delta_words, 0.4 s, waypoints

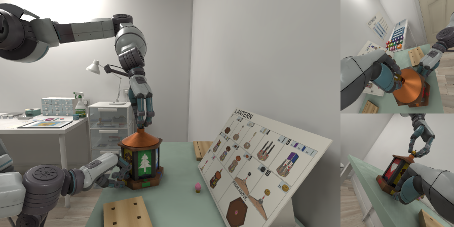R -156 341 579, 44 74 51, 48 -67 57, 0, tips 21 44 153, 24 73 155, 9 54 93. L -105 150 651, 1 100 1, -56 0 83, 19, tips 20 -38 153, 34 -77 155, 8 -77 155. Base. Camera 371, 0 18 98, 100 -2 0

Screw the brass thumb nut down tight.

R down 3 near 1 tipaway 0t500500500i501495499m500500500 L down 1 cw 15 close 15t504484496i498511497m500508496 B500500500
